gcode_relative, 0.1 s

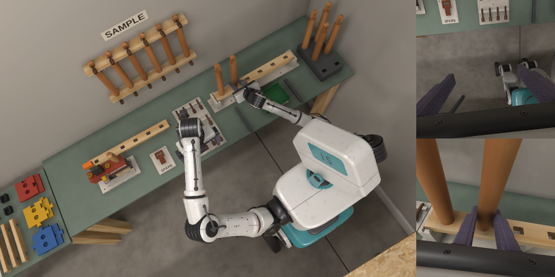R 721 -52 134, 82 -1 -57, -1 -100 0, 31. L 381 303 485, 0 0 -100, 0 -100 0, 128. Base. Camera 13 348 1631, 33 -8 -94, -53 -84 -12

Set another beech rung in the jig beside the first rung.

T1 G91 G1 X0.0 Y0.0 Z0.0 A0.0 B0.0 C0.0 S46.1
